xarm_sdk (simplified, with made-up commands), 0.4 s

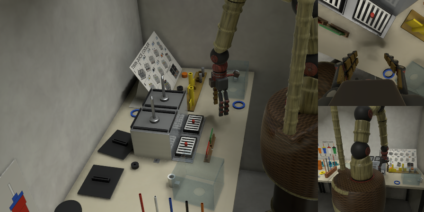R 425 121 93, -1 1 -100, 93 -36 -1, 90. Base. Camera -666 1104 1164, 70 -42 -58, -57 -82 -10
arm.set_servo_cartesian([424.5, 121.0, 92.7, -179.4, -0.4, 69.0])
arm.set_gripper_position(579)
base.move(0.0, 0.0, 0.0)

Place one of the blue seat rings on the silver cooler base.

arm.set_servo_cartesian([446.3, 16.4, 62.2, -179.9, 0.1, 81.7])
arm.set_gripper_position(581)
base.move(0.1, 0.0, 0.0)
